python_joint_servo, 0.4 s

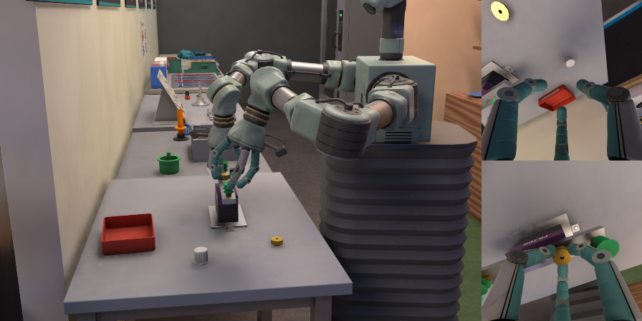R joints 98 -1 -102 80 -115 102 -4, 496 60 119, 3 -10 -99, -62 -78 6, 23, tips 0 -19 146, 17 8 147, -17 12 146. L joints 85 68 -73 131 -146 118 122, 448 345 190, 38 12 -92, -21 98 4, 54, tips 0 35 147, 30 -17 146, -30 -17 146. Torso joints 387. Base. Camera 311 1575 579, 9 -96 -27, -100 -9 -1
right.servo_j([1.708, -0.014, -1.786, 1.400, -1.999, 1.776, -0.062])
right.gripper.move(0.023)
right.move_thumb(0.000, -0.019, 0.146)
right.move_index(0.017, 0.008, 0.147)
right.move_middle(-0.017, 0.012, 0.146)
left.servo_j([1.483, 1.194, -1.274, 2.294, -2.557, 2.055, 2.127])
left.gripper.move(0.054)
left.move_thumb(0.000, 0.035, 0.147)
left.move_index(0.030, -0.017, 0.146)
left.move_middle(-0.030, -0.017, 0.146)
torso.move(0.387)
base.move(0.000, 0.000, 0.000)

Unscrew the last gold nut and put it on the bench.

right.servo_j([1.768, -0.029, -1.872, 1.408, -1.876, 1.679, -1.037])
right.gripper.move(0.008)
right.move_thumb(0.000, -0.002, 0.137)
right.move_index(-0.008, -0.001, 0.132)
right.move_middle(0.004, -0.003, 0.134)
left.servo_j([1.485, 1.192, -1.274, 2.297, -2.558, 2.058, 2.129])
left.move_middle(-0.030, -0.018, 0.146)
